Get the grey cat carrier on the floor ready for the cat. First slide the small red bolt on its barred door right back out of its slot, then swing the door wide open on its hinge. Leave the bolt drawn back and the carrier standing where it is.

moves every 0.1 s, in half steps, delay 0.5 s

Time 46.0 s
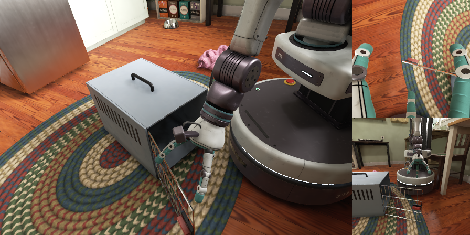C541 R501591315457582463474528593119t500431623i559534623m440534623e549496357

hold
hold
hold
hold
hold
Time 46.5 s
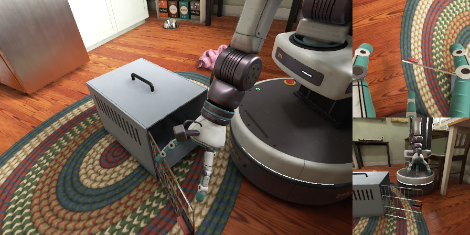C541 R501590315457582463474528593119t500431623i559534623m440534623e549496357

hold
hold
hold
hold
hold
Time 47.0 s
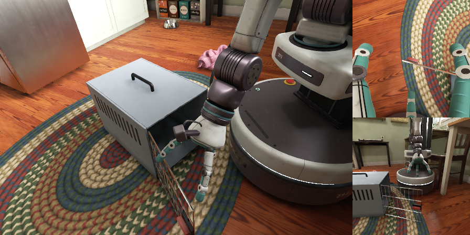C541 R501590315457582463474528593119t500431623i559534623m440534623e549496357

done
